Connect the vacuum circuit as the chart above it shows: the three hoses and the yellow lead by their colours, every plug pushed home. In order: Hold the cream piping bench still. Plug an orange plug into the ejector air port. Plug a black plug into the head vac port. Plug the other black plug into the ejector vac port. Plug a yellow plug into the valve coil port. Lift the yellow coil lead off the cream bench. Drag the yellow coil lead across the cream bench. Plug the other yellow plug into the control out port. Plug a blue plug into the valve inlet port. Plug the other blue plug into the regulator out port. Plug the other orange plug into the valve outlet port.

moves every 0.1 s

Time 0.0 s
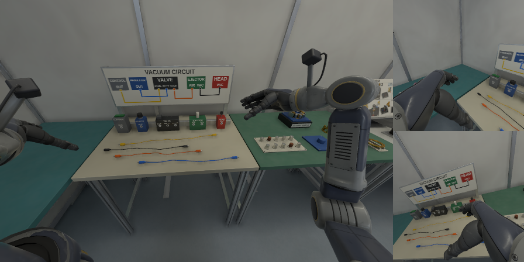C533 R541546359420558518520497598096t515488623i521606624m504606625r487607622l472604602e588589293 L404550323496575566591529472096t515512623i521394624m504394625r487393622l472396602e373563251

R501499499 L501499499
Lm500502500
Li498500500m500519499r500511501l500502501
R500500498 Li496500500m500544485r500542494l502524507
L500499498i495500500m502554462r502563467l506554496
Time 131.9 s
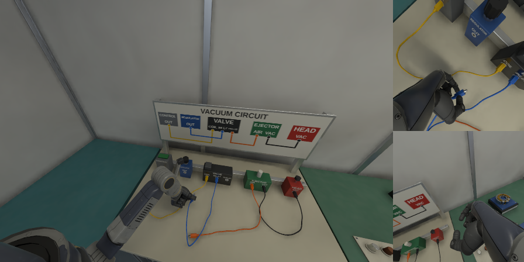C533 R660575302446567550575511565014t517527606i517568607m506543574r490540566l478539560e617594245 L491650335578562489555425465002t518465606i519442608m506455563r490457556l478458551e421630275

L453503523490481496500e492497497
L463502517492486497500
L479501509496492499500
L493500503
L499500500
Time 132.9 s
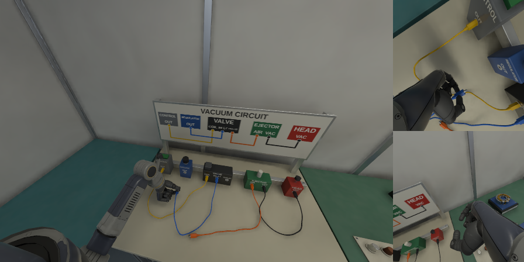C533 R660575302446568550575511565014t517527606i517568607m506543574r490540566l478539560e617594245 L475651344582558500557419487002t518465606i519442608m506455563r490457556l478458551e419629274

L507500539501502500500
L509501547502502499500
L509504545502502499500e500480538
L507510535
L504515523
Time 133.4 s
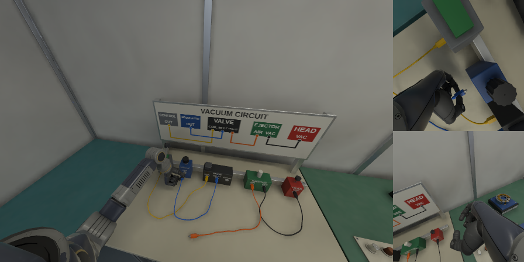C533 R660575302446568550575511565014t517527606i517568607m506543574r490540566l478539560e617594245 L480654365582558498556419484002t518465606i519442609m506455563r490457556l478458551e418619293

L501511511i504520485
L499503503
hold
L499500499501500500500
hold
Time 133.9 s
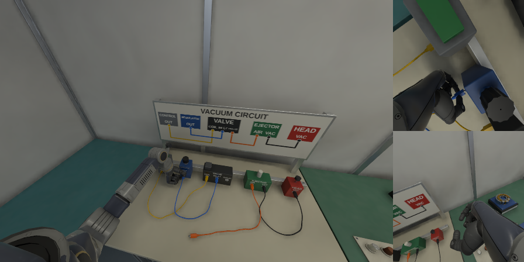C533 R660575302446567550575511565014t517527606i517568607m506543574r490540566l478539560e617594245 L481657369582557498556419483002t518465606i519442609m506455563r490457556l478458551e420619295

hold
L499499501
L499499502
L499499503
L500499503
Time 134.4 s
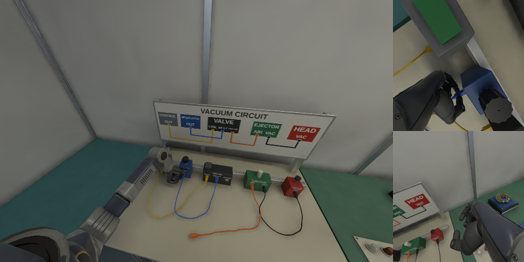C533 R660575302446567550575511565014t517527606i517568607m506543574r490540566l478539560e617594245 L481657370582558498556419483002t518465606i519442609m506455563r490457556l478458551e420619296

L501499504
L501498505
L501498504t502482488i505521484
hold
hold
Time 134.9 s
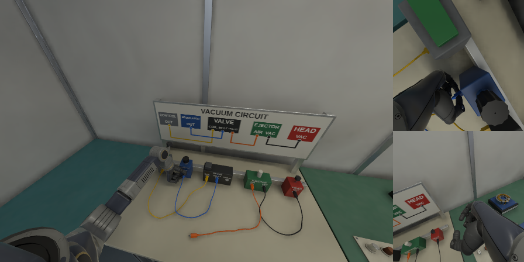C533 R660575302446568550575511565014t517527606i517568607m506543574r490540566l478539560e618594245 L481657371582558498557419483002t518465606i518442609m506455563r490457556l478458551e421618298

hold
L502497505
L503496508
L503495510
L503496511
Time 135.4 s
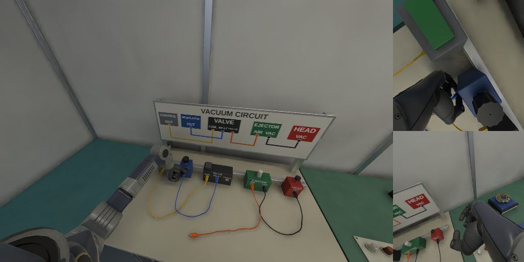C533 R660575303446568551575511565014t517527606i517568607m506543574r490540566l478539560e618594246 L482657373582558498557419484002t517465606i518442609m506455563r490457556l478458551e421617300

L503497508
L503496507
hold
hold
L502497503
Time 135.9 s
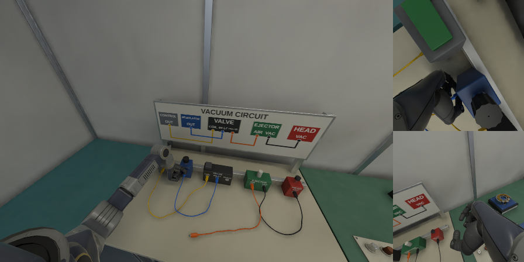C533 R660575303446568551575511565014t517527606i517568607m506543574r490540566l478539560e618594246 L482657374582558498557419484002t516465606i518442609m506455563r490457556l478458551e422617300

L501498500
L500498497
L499499495
L500499495t503481488i505520485
hold
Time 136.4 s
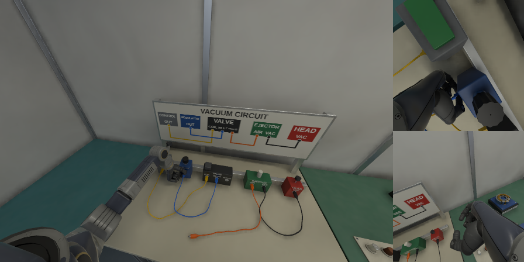C534 R660575302446568550575511565014t517527606i517568607m506543574r490540566l478539560e617594245 L481657372582557499556419483002t517465606i518442608m506455563r490457556l478458551e421618297

hold
R478508498500497497500e492517497 L500499496t501490495i502511494
R458517499499494494500e485531488 L499499496t499500500i500501500
R446522500499492494500e482535476 Lt500502500i500499500
R440523499499491494500e481532468 L497498496t500503501i500497500
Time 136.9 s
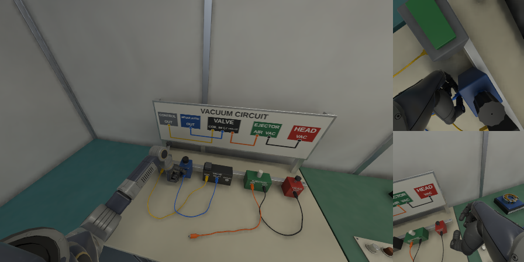C533 R642583302448573545570506572014t517527606i517568607m506543574r490540566l478539560e612605239 L481656371582558498556419483004t518467606i518441609m506455563r490457556l478458551e421618297

R437525500498490493500e478530474 L494495495t500504500i500496500
R437526501498490493500e476528481 L489493495t499507500i499491500m500501503r500501502l500501501
R437526502498490494500e474526485 L485492494i499493499m500501507r500503503l501503503
R437526501498490493500e471526492 L484490491501500500500m500502507r500502506l501502505
R437525500499490493500e468526498 L483485479506503500500m500501507r500501504e487508477
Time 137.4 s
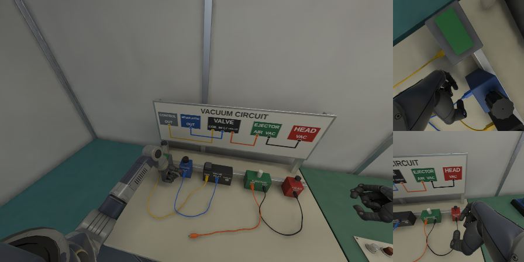C533 R608598303452581533556500583014t517527606i517568607m506543574r490540566l478539560e598620229 L474652368582558499556420481015t517474606i517432608m506457570r490460560l479461555e417619294

R438526500498490493500e465525500 L482481467512507500500l500500502e486515462
R438526500498490493500e462522501 L479474463517510501500m500500503r500500502l500500502
R438525500498490493500 L477468466519512501500
R439525500498490493500 L472461477520513501500r500500502l500500502
R439527501498490493500 L468455489521513501500r500500502l500500502
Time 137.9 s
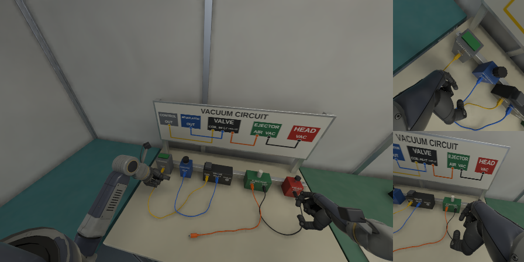C533 R575613304458588521540497592014t517527606i517568607m506543574r490540566l478539560e575633230 L461634353581559503550434444015t517474606i517432608m506457574r490460563l478461558e413626272

R439527502498490493500 L465450500521513501500r500500502e482492490
R438526501498491493500 L464448506521513501500r500500502l501500502e476485498
R438525500499491493500 L463447508521513501500e477484501
R439525500499491493500 L465448508520512500500e479484503
R441526499498491493500e441482465 L470455506517510500500e483485503
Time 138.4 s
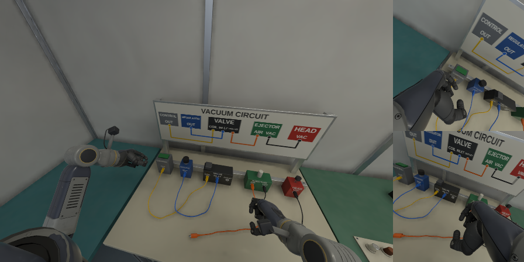C533 R542628305467594512522495597014t517527606i517568607m506543574r490540566l478539560e533635224 L442607356581558507534462414015t517474606i517432608m506457574r490460566l479461560e402619270

R443526498497491493500e476485460 L477465505514508500500e488488503
R443527499498491493500e496489465 L489479502509505500500e494494502
R442527500499491493500e501493475 L498492500
R442530500498491493500e502496485
R445533500498491493500e502498494
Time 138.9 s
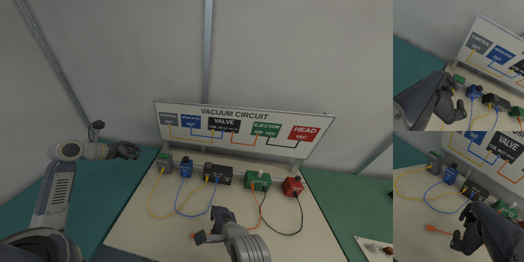C533 R509644305480598503504498600014t517527606i517568607m506543574r490540566l478539560e527629208 L437599357581558508529472408015t517474606i517432608m506457574r490460566l479461560e398616271

R460536499499491493500
R479536499499493495500
R494524499500496498500
hold
R501500499500500500500
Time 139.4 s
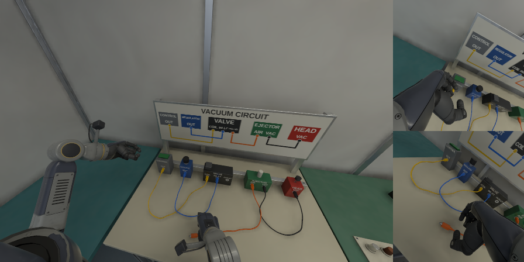C533 R501656305486599500495499600014t517527606i517568607m506543574r490540566l478539560e529629206 L437599357581558508529472408015t517474606i517432608m506457574r490460566l479461560e399616271

hold
hold
hold
hold
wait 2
R501500499 L502499499
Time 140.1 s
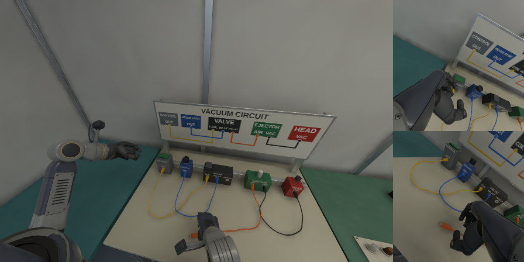C533 R501656305486599500495499600014t517527606i517568607m506543574r490540566l478539560e529629207 L437599357581558508529472408015t517474606i517432608m506457574r490460566l479461560e399616271

R502500499
R502500499 L502499499
hold
hold
hold
R492513499500499500500
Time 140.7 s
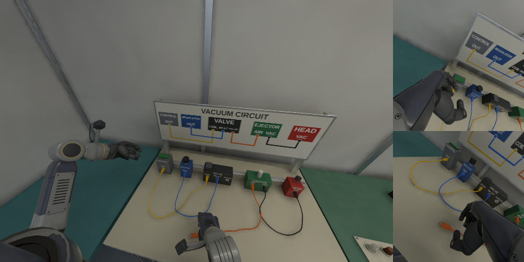C533 R501657305486599500495499600014t517527606i517568607m506543574r490540566l478539560e530629207 L438599358581558508529472408015t517474606i517432608m506457574r490460566l479461560e399616271

R485526499500498500500
R488529499500498500500
R495524499
R500514499
hold
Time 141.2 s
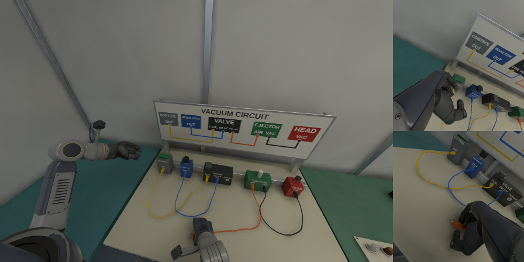C533 R497669305486599499493500600014t517527606i517568607m506543574r490540566l478539560e531629206 L438599358581558508529472408015t517474606i517432608m506457574r490460566l479461560e399616271

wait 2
Rt500505500i500496500
hold
Ri500496500
Ri500496500
Rt500501500i500496500
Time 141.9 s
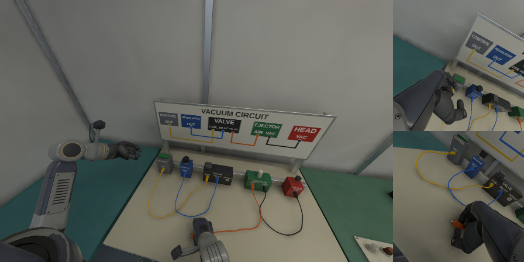C533 R497669305486599499493500600007t517531606i518563607m506543574r490540566l478539560e531629206 L438599358581558508529472408015t517474606i517432608m506457574r490460566l479461560e399616271

Rt500501500i500495500
R500500499t500503500i500495500
Rt500501500i500499500
Rt501507496i501493496m500500499r500500499l501501498
Rt502515492i503486491m500500497r500500497
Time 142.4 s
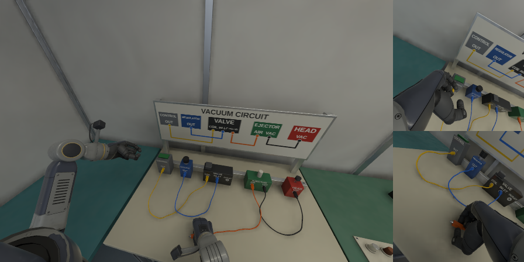C533 R497669305486599499493500600003t517533606i518560608m506543574r490540566l479539560e531629206 L438599358581558508529472408015t517474606i517432608m506457574r490460566l479461560e399616271

Rt503520488i504481487l501500497
Ri504483489m500500497r500500497l501500497
Rt502520488i503481488m500500497r500500497
Ri504481488m500500497r500500497l500500498
Rm500500497r500500497l500500498
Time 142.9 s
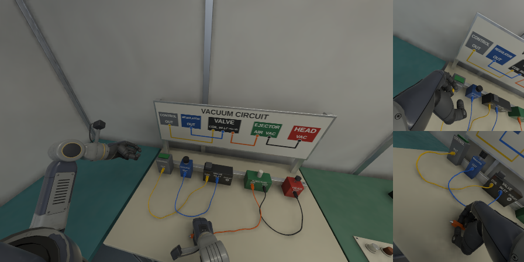C533 R497669305486599499493500600001t518535605i519558607m506543569r490540561l479539555e531629206 L438599358581558508529472408015t517474606i517432608m506457574r490460566l479461560e399616271

Rm500500497l500500498
Rm500500497r500501497l500501498
Re505502502
Rm500501498l500501498e515507506
Re522510510
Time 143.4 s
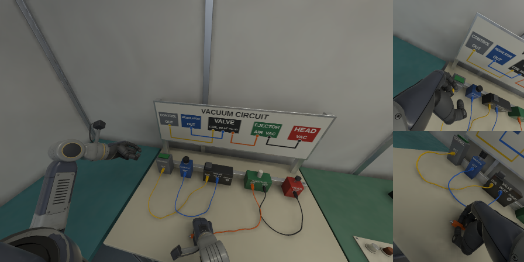C533 R497668305486599500493499600001t518535606i518559607m506543565r490540558l478541552e534630207 L438599358581558508529472408015t517474606i517432608m506457574r490460566l479461560e399616271

Rm500501498r500501499l500501499e523509511
Re522508512
R502493500498503501500e521508516
R504479501496508504500m500501500r500502499e518508523
R506470504495514507500
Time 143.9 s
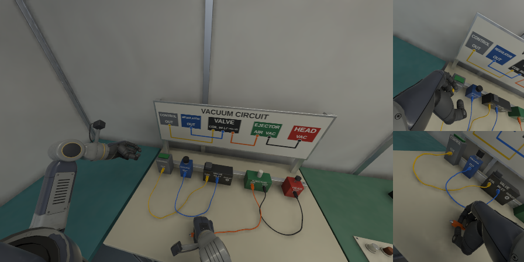C533 R497664305483599498498502600001t518535606i518559608m506545563r490542556l478541551e545635215 L438599358581558508529472408015t517474606i517432608m506457574r490460566l479461560e399616271

R511472507493519509500
R515478509491521511500e540506553
R518483510490523512500e543501554
R519485511490524512500e530497542
R519488512490524512500 L501499498
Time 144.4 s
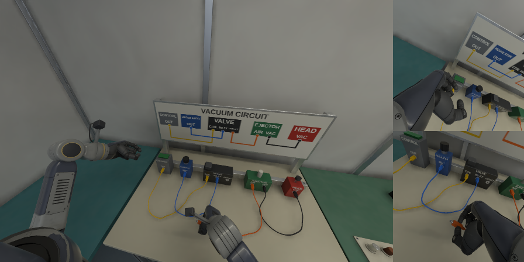C533 R504652311462592494536521591002t518535606i518559608m506545563r490543556l478542551e561637237 L438599357581558508529472408015t517474606i517432608m506457574r490460566l479461560e398616271

R519490512490524512500
R520493512490524512500
R520496513490524512500
R521498513490524512500
R521500513490524512500
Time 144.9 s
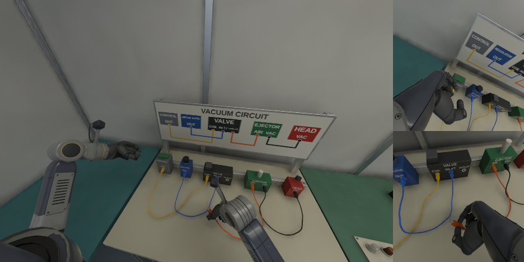C533 R514649318439580501564548560002t518535606i518559608m506545563r490543556l478542551e564635245 L438599357581558508529472408015t517474606i517432608m506457574r490460566l479461560e399616271

R521501512490524511500
R521502512490525511500
R520503512490525512500
R520504513491524512500
R521505513491524511500
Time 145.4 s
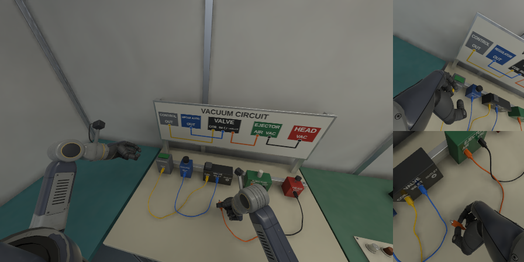C533 R524650326427566519568571516002t518535606i518559608m506545563r490543556l478542551e565635247 L438599357581558508529472408015t517474606i517432608m506457574r490460566l479461560e399616271

R519505511491523511500t502519488i504480486e505497505
R516504509492519509500
R512503507495513506500
R506501503498506503500
hold
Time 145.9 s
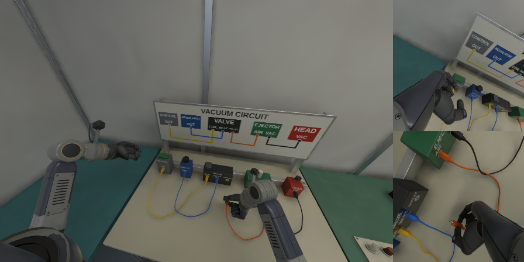C533 R531652332426558534558581488002t518535606i519558608m506545563r490543556l478542551e566634249 L438599357581558508529472408015t517474606i517432608m506457574r490460566l479461560e399616271

R501499498500501500500
hold
hold
R505499519501499500500
R509499539501498500500
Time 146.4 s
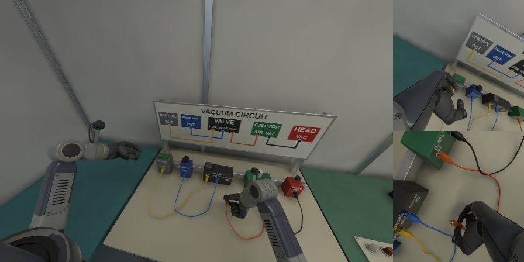C533 R532652335426558534558581488002t518535606i519558608m506545563r490543556l478542551e567633252 L438599357581557508529472408015t517474606i517432608m506457574r490460566l479461560e399616271

R511501545501498500500
R510504542502499500500
R508510533
R506515522
R503510510
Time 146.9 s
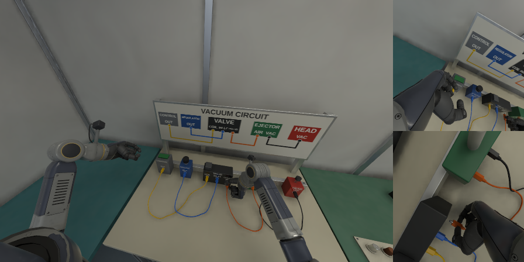C533 R537656355425558533558581490002t518535606i519558608m506545563r490543556l478542551e571626266 L438599357581558508529472408015t517474606i517432608m506457574r490460566l479461560e399616270

hold
R501500499
hold
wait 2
R501499500
R501499501
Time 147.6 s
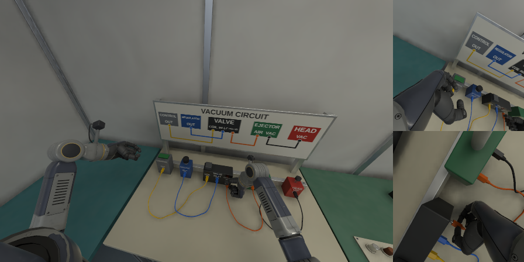C533 R537657356426558534558581490002t518535606i519558608m506545563r490543556l478542551e571626267 L438599357581558508529472408015t517474606i517432608m506457574r490460566l479461560e399616271

R501498503
R501498504
R502499504
R501498504
R501498504
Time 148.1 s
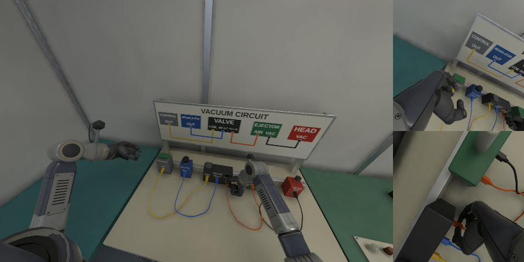C533 R537657358425558533558581490002t518535606i519559608m506545563r490543556l478542551e572625269 L438599357581558508529472408015t517474606i517432608m506457574r490460566l479461560e399616271

R501498503
hold
hold
R501497505
R501496508
R502496510t503518489i504480485
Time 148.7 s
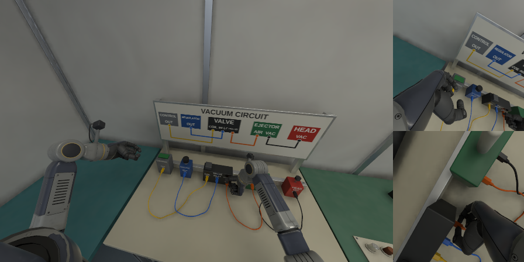C533 R537657360426558533558581489002t517536606i519559608m506545563r490543556l478542551e572624270 L438599357581558508529472408015t517474606i517432608m506457574r490460566l479461560e398616271

R502496511e505493510
R501496510e505494508
R500496507501499500500e501496505
R501496506t504519488i504480487
hold
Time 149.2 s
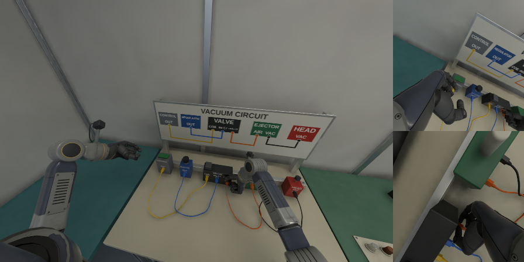C533 R538656361425558533558581490002t516536606i518559608m506545563r490543556l478542551e573623272 L438599358581558508529472408015t517474606i517432608m506457574r490460566l479461560e398616272

hold
R500497503
R500498501
R500499498
R499499496
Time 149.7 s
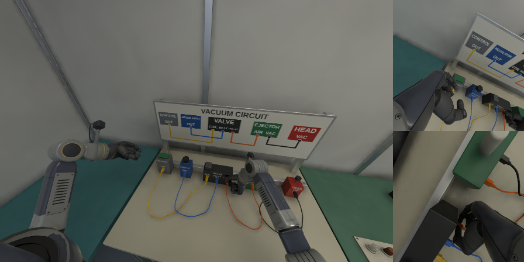C533 R538656360425558534558581490002t517535606i519559608m506545563r490543556l478542551e572624270 L438599357581558508529472408015t517474606i517432608m506457574r490460566l479461560e398616271

R499499496
hold
hold
Rt501510494i501489494
R500499496t499500500i500499500
R501499496t500498500i501501500
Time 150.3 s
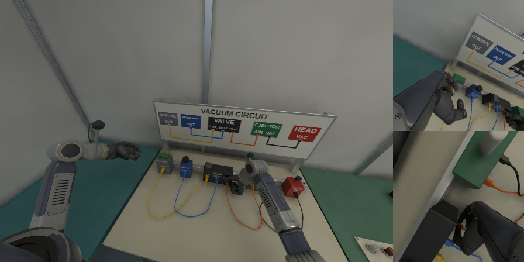C534 R538656359425558533558581491002t517535606i518559608m506545563r490543556l478542551e572624269 L438599357581558508529472408015t517474606i517432608m506457574r490460566l479461560e398616270

R501498495t500497501i501503500
R504496493t500496500i500504499
R508493491t500493500i499508499m500499503r500499502l500500501
R511491488t500494500m500499506r500497503l500499504
R512489484501500500500i499504500m500500506r500498506l500499503
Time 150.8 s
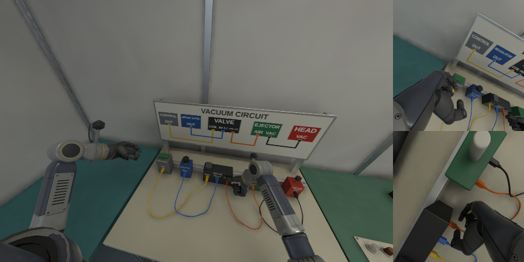C533 R541654356425558533558581491013t517528606i518567607m506544566r490542558l478541553e573625267 L438599357581557508529472408015t517474606i517432608m506457574r490460566l479461560e399616271

R510486475504497498500m500500506r500499504l501498505
R508483466508494496500m500499505l501500503
R510480460511493495500m500499504r500500502
R515477460512492494500r500500502l500500502
R524473465513491494500m500500501r500500502
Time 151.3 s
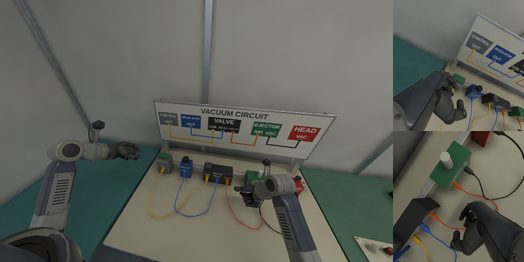C533 R547644338427558535564576509014t517526606i518568607m506544573r490540563l479540558e570633250 L438599357581557508529472408015t517474606i517432608m506457574r490460566l479461560e399616271

R532469472514490493500r500500502e498505476
R540466480514490493500r500500502
R546465487514490493500l501499501
R549464490514490493500
R548464490514490493500
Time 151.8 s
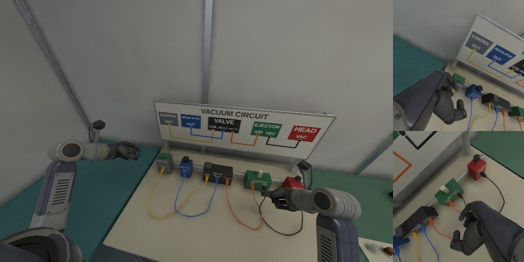C533 R569625328428558537569560540015t517526606i518568607m506544574r490540566l479539560e573633243 L438599357581558508529472408015t517474606i517432608m506457574r490460566l479461560e398616271

R548464490514491493500
R548464490514491493500e527489500
R548464489514491493500e529487499
R547466490514491494500e528486500
R540471491512492495500
